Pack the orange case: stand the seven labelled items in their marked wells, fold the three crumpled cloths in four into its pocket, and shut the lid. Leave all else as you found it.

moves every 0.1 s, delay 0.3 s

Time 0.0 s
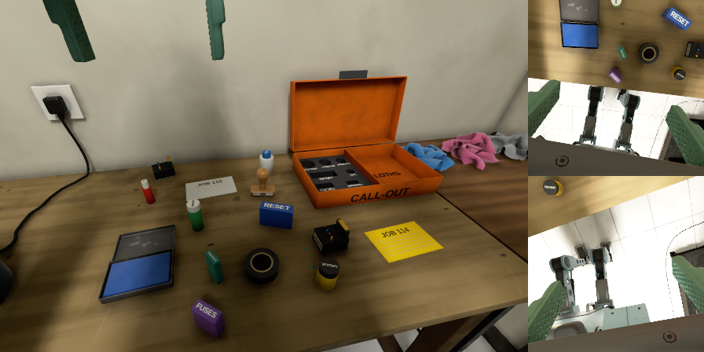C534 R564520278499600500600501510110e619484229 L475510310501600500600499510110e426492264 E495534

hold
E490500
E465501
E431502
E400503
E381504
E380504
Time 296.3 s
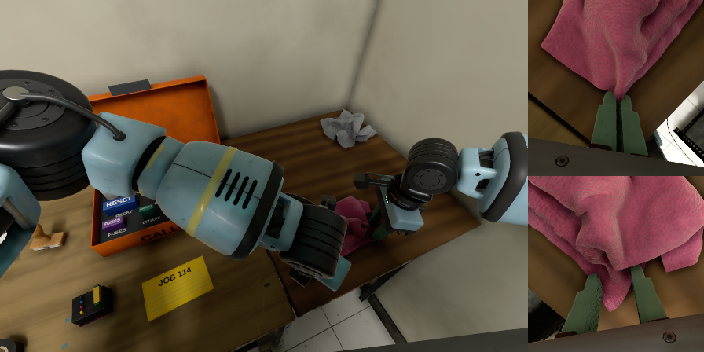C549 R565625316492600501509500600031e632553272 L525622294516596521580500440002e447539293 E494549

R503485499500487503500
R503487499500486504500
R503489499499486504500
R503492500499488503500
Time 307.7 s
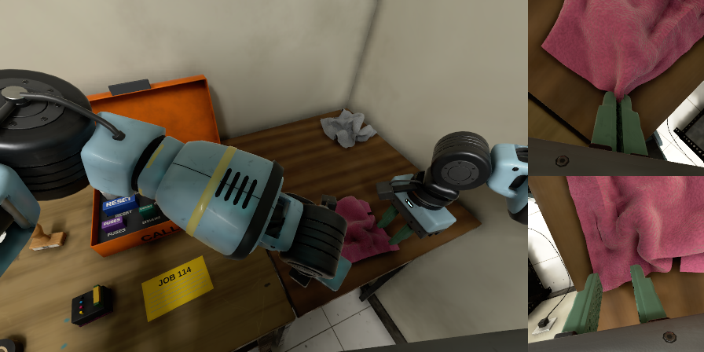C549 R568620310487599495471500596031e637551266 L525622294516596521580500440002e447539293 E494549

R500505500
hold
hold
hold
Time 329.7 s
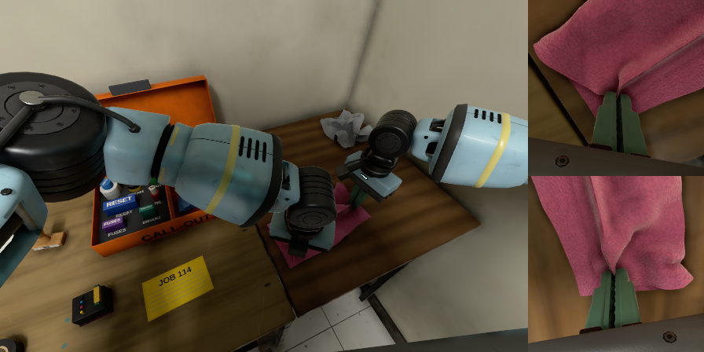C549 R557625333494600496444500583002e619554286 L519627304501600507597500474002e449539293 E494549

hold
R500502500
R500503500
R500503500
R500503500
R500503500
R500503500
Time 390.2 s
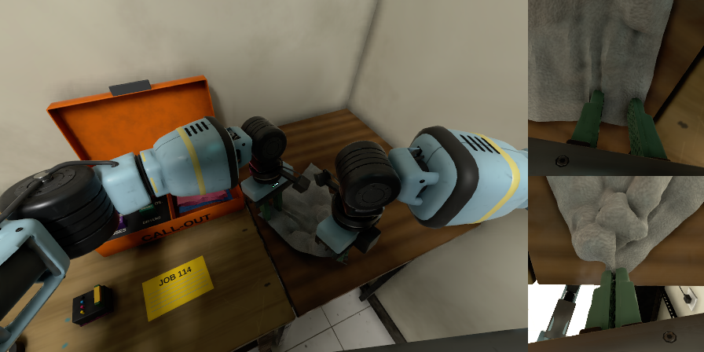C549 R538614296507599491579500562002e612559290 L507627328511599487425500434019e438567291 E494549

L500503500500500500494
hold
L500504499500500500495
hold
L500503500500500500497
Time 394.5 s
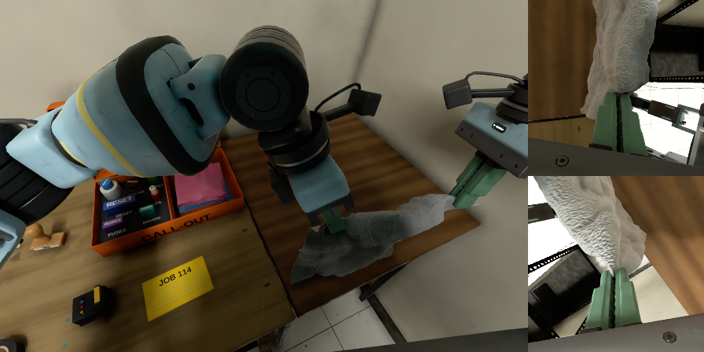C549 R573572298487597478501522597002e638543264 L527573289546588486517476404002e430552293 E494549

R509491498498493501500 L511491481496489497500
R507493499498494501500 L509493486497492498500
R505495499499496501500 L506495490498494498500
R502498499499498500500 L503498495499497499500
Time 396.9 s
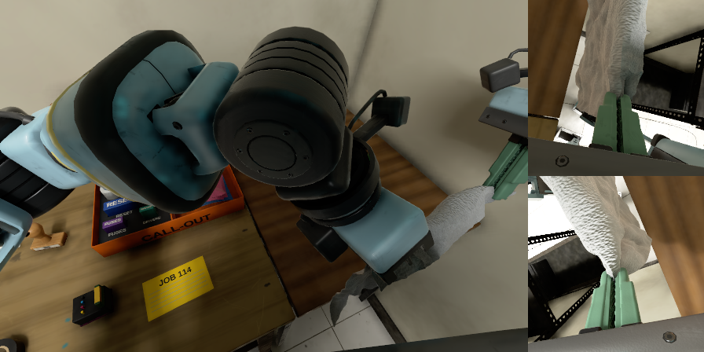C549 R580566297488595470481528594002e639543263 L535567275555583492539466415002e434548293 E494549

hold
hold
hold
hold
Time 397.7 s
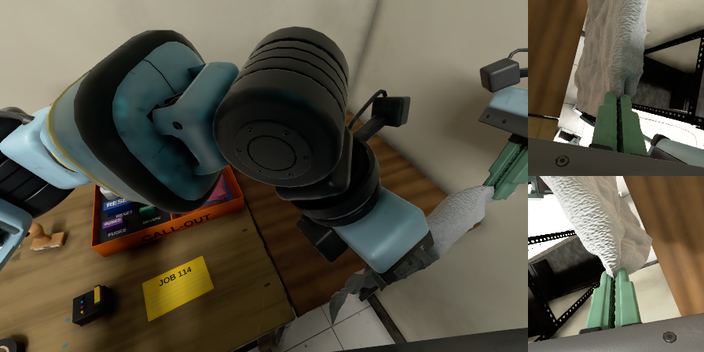C549 R580566297488595470481528594002e639543263 L535567275555583492539466415002e434548293 E494549

hold
hold
hold
hold
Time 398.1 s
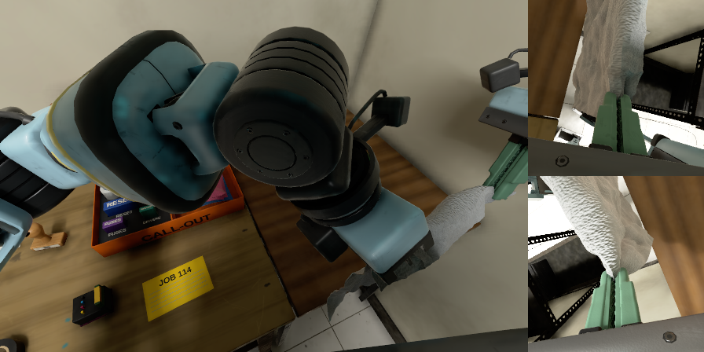C549 R580566297488595470481528594002e639543263 L535567275555583492539466415002e434548293 E494549

hold
hold
hold
hold
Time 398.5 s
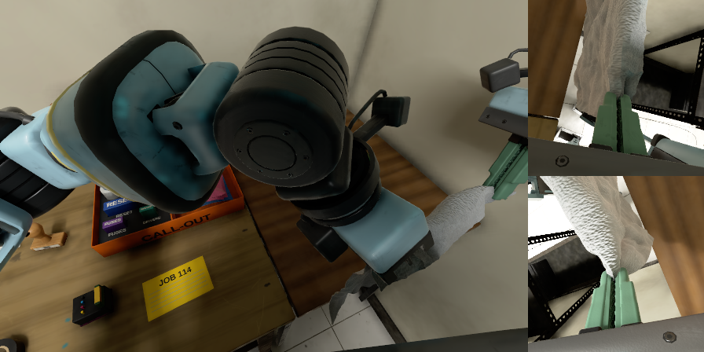C549 R580566297488595470481528594002e639543263 L535567275555583492539466415002e434548293 E494549

hold
hold
hold
hold
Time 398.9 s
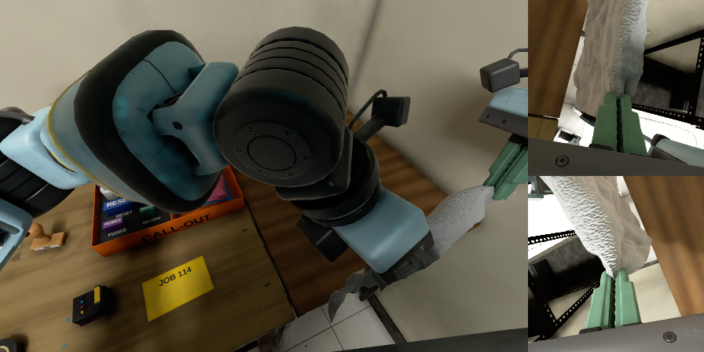C549 R580566297488595470481528594002e639543263 L535567275555583492539466415002e434548293 E494549

hold
hold
R501504497 L501504496500499499500
R502509494 L502508491499498499500
R504514491499500500500 L504513486498497498500
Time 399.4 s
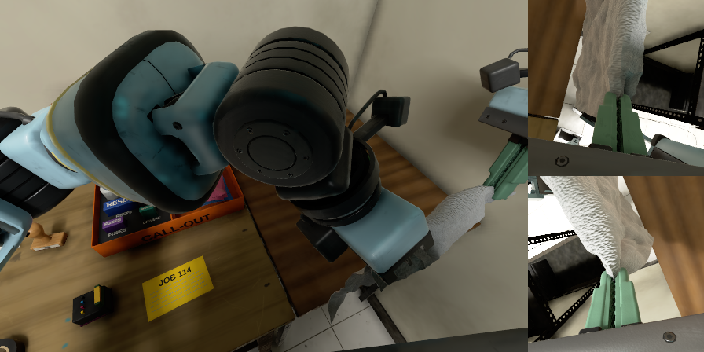C549 R580566297488595470481528594002e639543263 L535567275555583492539466415002e434548293 E494549

R504518488498500500500 L505516482498497498500
R504522489 L504520483499497498500
R503524491499499500500 L504522486499497498500
R503525494499499499500 L503524490498497498500
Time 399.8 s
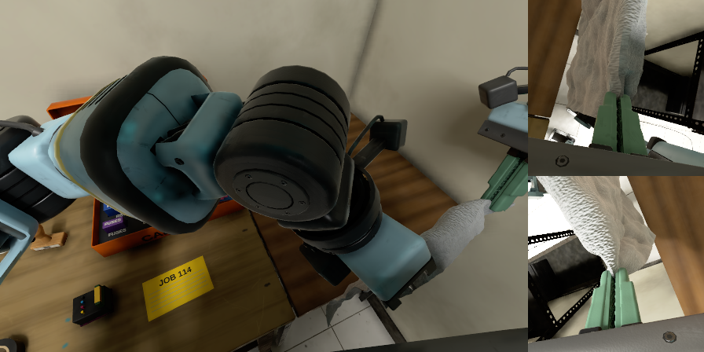C549 R581571294488594469481529594002e640543260 L536571271557582493541464417002e434551293 E494549

R502526496499499499500 L502526494498498498500
R501527498499498500500 L500527497
R500527499499498500500 L500527498
R500527499499498500500e500502499 L500527499499499500500e496514497
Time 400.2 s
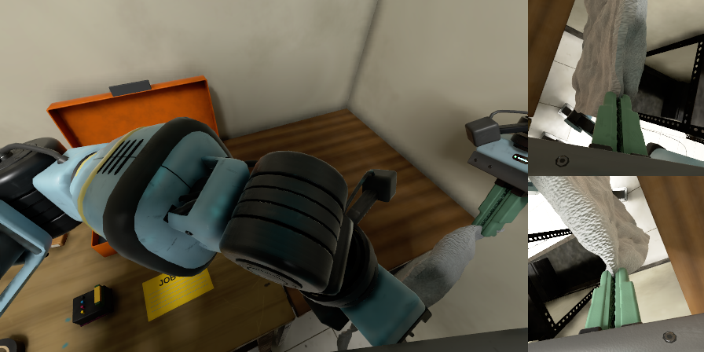C549 R582581291489594467481531593002e642546256 L538581266560580494544461419002e435557293 E494549

R501527500499498500500 L500527499
R501526500 L500527499
R500527500500498500500 L500527499
R499526502501497500500 L499527501500499501500
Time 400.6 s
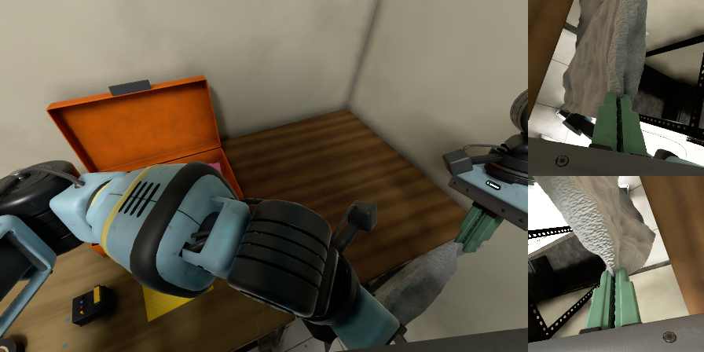C549 R582593290490593465478532592002e643547254 L538593265561579493544459420002e433565291 E494549

R497526505501496500500 L498526503501499502500
R494524510502495500500 L496523507502499503500
R492521514502495500500 L493520511502498503500
R489517518503495501500 L491518513503498504500
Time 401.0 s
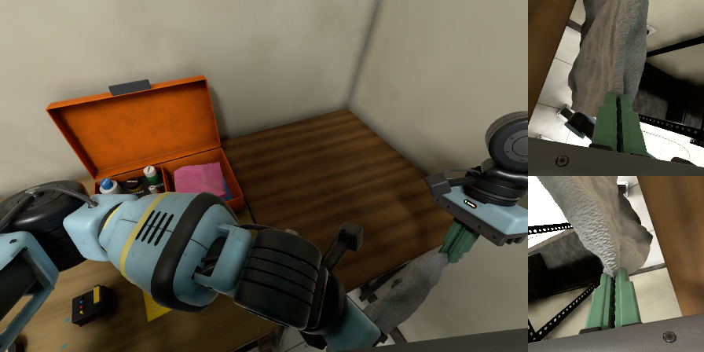C549 R582605290491593465475532591002e642550255 L538605265560580494546460421002e432572289 E494549

R488515520503494501500 L490515515504498504500
R487513520503494501500 L490514516504497505500
R487512521504494502500 L490513516503497506500
R486510522505494502500 L489510517503498506500e497491502
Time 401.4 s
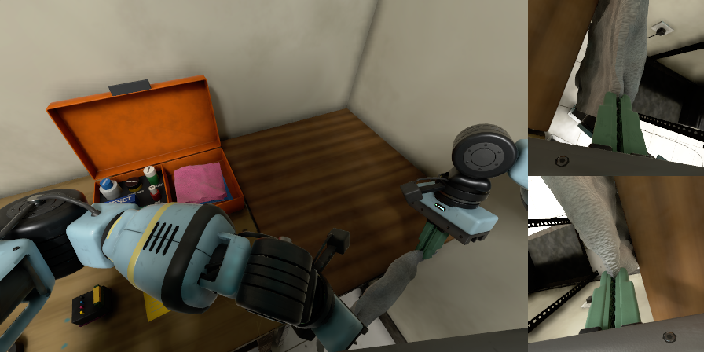C549 R578613297493594467468529590002e639554261 L535613270556583499549466420002e430575287 E494549

R486508522504494502500 L487508518503498506500
R485505523504494501500 L486505519504497506500
R484503523504494501500 L486503519504497506500
R484501523504494502500e485501518 L487501519503498506500
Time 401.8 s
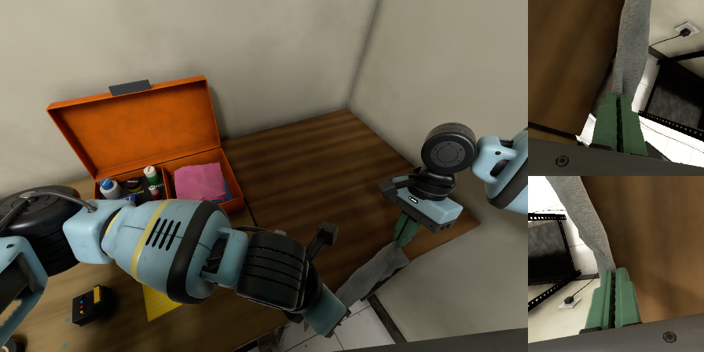C549 R572619306494596472459523588002e634558269 L530619277549587505555474420002e428574288 E494549

R484501523504494502500 L486501519502498506500
R484500523504494502500 L486500519502497505500
R484500523504494502500 L486500519503497505500
R484500523503495502500 L486500519502498505500
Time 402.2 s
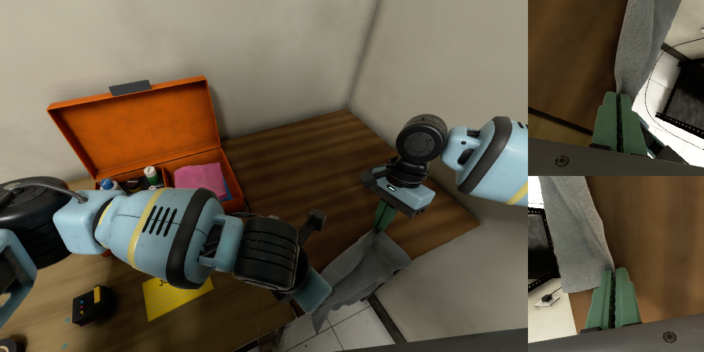C549 R565620316494597476450518585002e627560277 L524620285541591511559483421002e426570288 E494549

R484500523503496502500 L486501519501499505500e493488502
R483500523503497502500 L485500520501499504500e492489501
R483500522503497501500 L484499521502498504500
R483499522503497501500 L483499520501499504500
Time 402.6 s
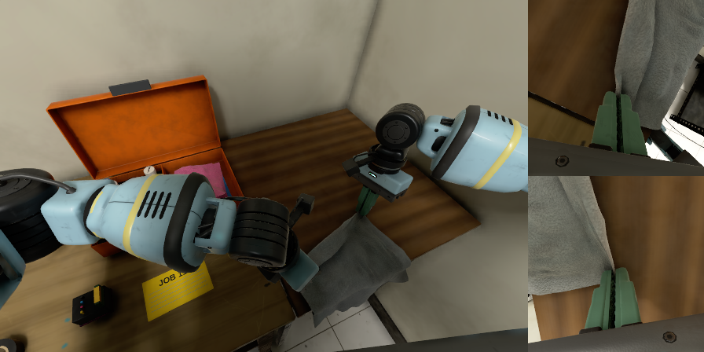C549 R558620326492598480443513581002e620561284 L518620294534593515563489423002e424566289 E494549

R484498523503498502500 L483498521501499504500
R484498523503499502500 L483498521
R483498522503499501500 L483499521500499502500
R483498522502499501500 L483499521500500503500
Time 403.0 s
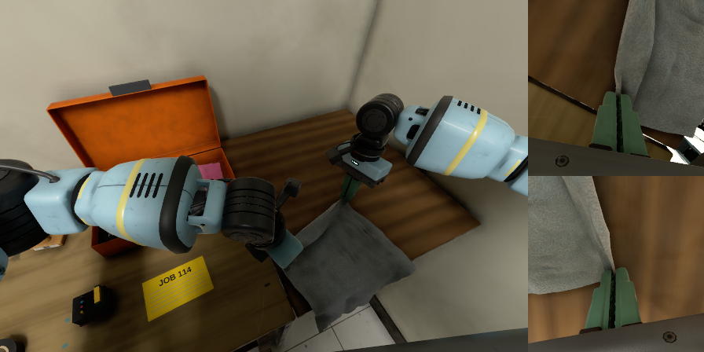C549 R550619336491598483439508579002e612562290 L511620303528594517565495424002e420563289 E494549

R483498522502499501500 L483498521500500503500
R483499522502499501500e478496511 L483498521
R484498522503499501500e478495511 L483498521500499502500
R485498520503500501500e479497509 L484499519501499503500
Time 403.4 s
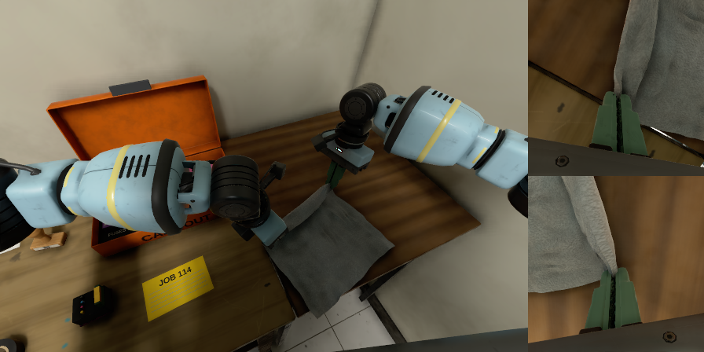C549 R543619345489598486438504578002e603562295 L504619312525595518565497424002e416561288 E494549

R487498518502500502500 L487499516
R491499513 L490499512500500502500
R494499509 L493499508
R497499505501500500500 L496499504
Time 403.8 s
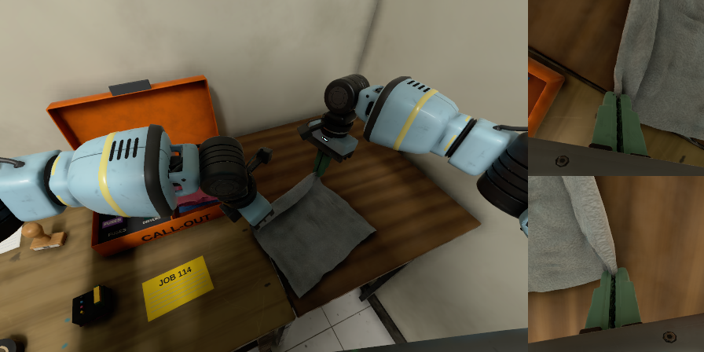C549 R535618354487599489437501578002e593561300 L497618320522596519566500425002e413559288 E494549

hold
hold
hold
R500497500 L500497500
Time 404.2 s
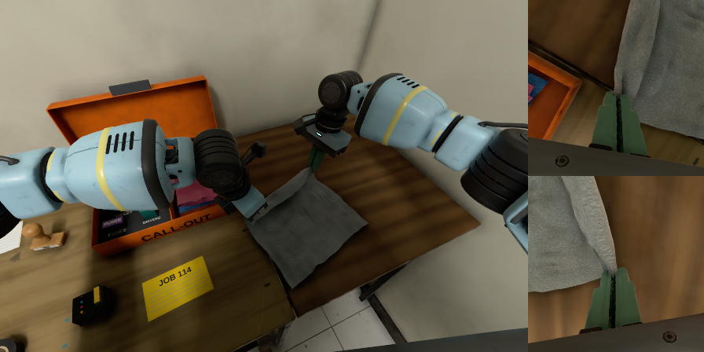C549 R533618357486598489437500578002e588561301 L494618324521596518566500425002e412558287 E494549

R500492500 L499492501e500492501
R500487500 L499487501499501501500
R501484499 L499484501
R503485495 L501485497499501501500
R506487491500500499500 L503487494499502502500
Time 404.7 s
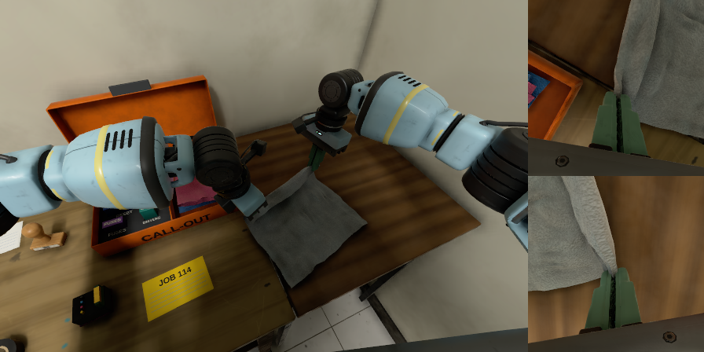C549 R533616357486598489437500578002e588560301 L494616324521596518566500425002e411557288 E494549

R508492488 L506492490
R509495486 L508495488499501501500
R510498484500500500500 L508498487498501501500
R510499484 L508499487
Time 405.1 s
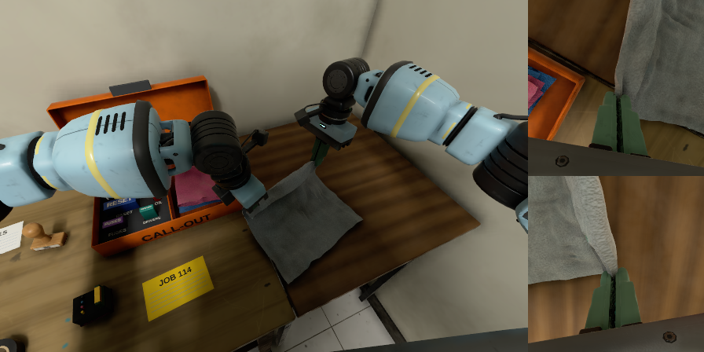C549 R534610355487599490437500578002e591558301 L495610323519597517564500423002e412553288 E494549

R510501485500501499500 L509500487499501502500
R510502485 L508502487499501502500
R510504485501501499500 L508503487499501502500
R510505485e517499492 L509505486499501501500e508499503
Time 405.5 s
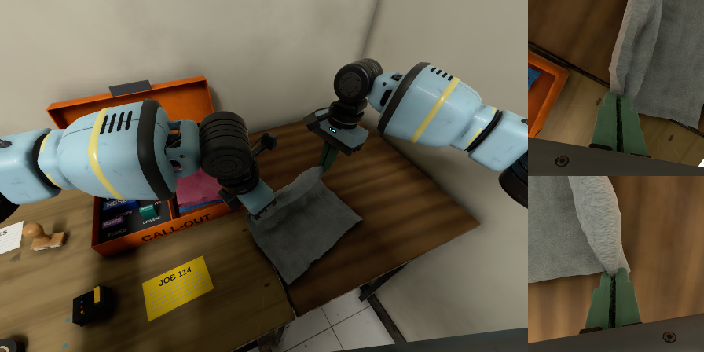C549 R539609349487599490437500578002e599558298 L498609318518597515563500423002e414552289 E494549

R510505485 L509506487499501501500
R509505486500500499500 L508506488498501502500
R509507486 L508507488
R509509487501501499500 L508508488499501501500
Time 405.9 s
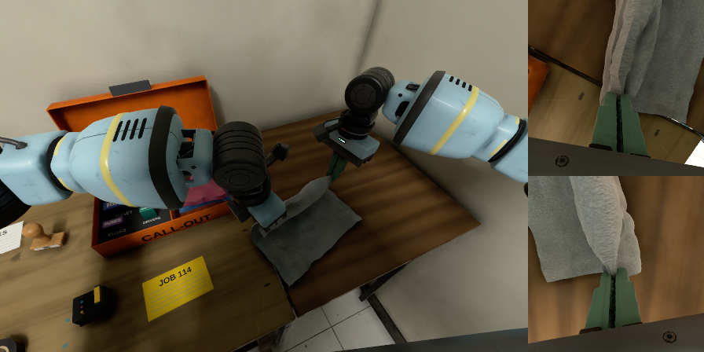C549 R543610342489599492439500579002e606558294 L502610312516598513562500422002e418552290 E494549

R509510487 L508509488499501501500
R509511488 L507511489499501502500
R508512489500501499500 L507513490499501502500
R507513490 L506513490499501501500
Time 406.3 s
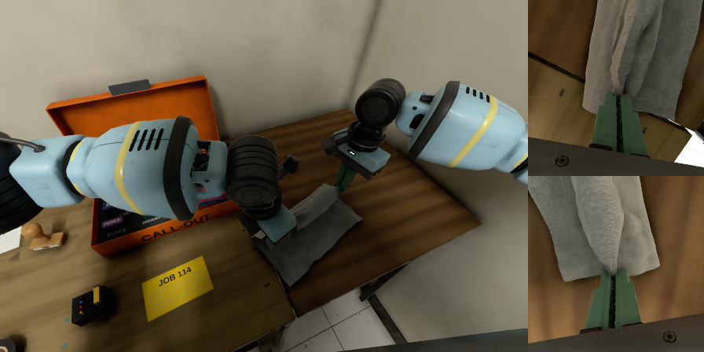C549 R547613336490599493439500579002e612559290 L506613306514598511561500421002e422553291 E494549

R506512491 L505512492499501501500
R505510492501500499500 L504510493
R504508494 L503508495
R503506496 L502506496499501501500
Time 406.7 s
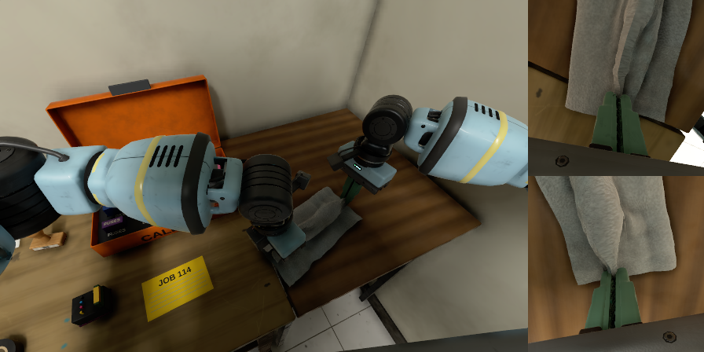C549 R550618331491599493440500580002e616561286 L509618302512599509560500420002e426556291 E494549

hold
L500501500500500500500
R500500500 L500500500
hold
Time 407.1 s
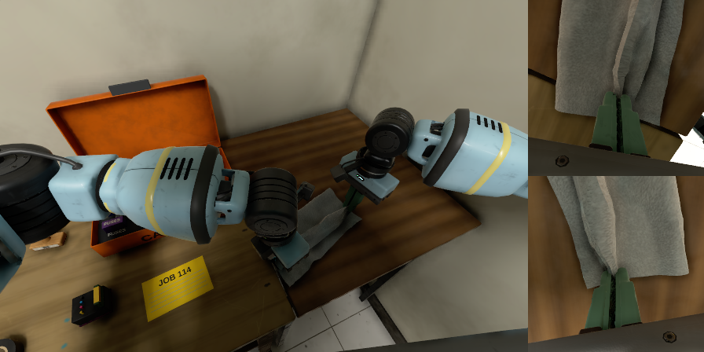C549 R552621329492599494440500580002e619562284 L510622299511599508559500419002e428559292 E494549

hold
R500502501 L500501500499499501500
R499503501 L500503500499498502500
R499505501501499499500 L501505499498497503500
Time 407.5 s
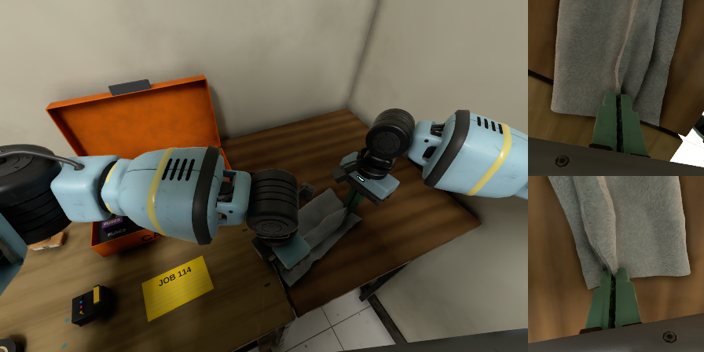C549 R552622329492599494440500580002e619562284 L511622299512599508559500419002e428559292 E494549

R499506502502498498500 L501505499498497504500
R499505502 L501504499498498503500
R499503501501499499500 L501503500499498502500
L500502500
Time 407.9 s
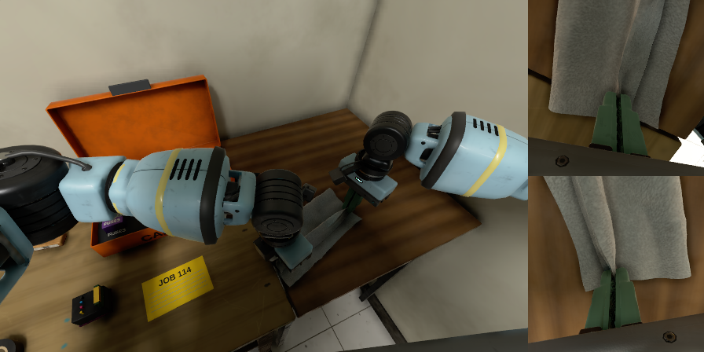C549 R552623329493600495440500580002e618563285 L511623299508599506562500421002e430559292 E494549

hold
hold
hold
hold
